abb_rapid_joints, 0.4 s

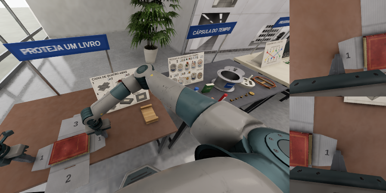R joints 81 -5 -113 94 -101 69 -76, 458 135 13, 0 -1 -100, -3 -100 1, 0. L joints 72 78 -101 101 -101 62 24, 466 557 13, 0 0 -100, -3 -100 0, 0. Torso joints 764. Base. Camera 129 -24 688, 63 -24 -74, -36 -93 0
T_ROB_R: MoveAbsJ [81.4,-4.5,-113.2,93.8,-100.9,68.8,-76.3], vmax, fine, tool0;
T_ROB_R: g_MoveTo 0.0;
T_ROB_L: MoveAbsJ [71.6,78.2,-101.0,101.0,-100.7,62.2,24.4], vmax, fine, tool0;
T_ROB_L: g_MoveTo 0.0;
Set_torso [764.2];
Set_base [0.0,0.0,0.0];

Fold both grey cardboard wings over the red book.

T_ROB_R: MoveAbsJ [82.1,-4.5,-112.4,94.4,-100.4,69.1,-76.0], vmax, fine, tool0;
T_ROB_R: g_MoveTo 0.2;
T_ROB_L: MoveAbsJ [72.3,78.7,-100.3,102.0,-100.1,63.4,24.4], vmax, fine, tool0;
T_ROB_L: g_MoveTo 0.3;
Set_base [0.1,0.1,0.0];
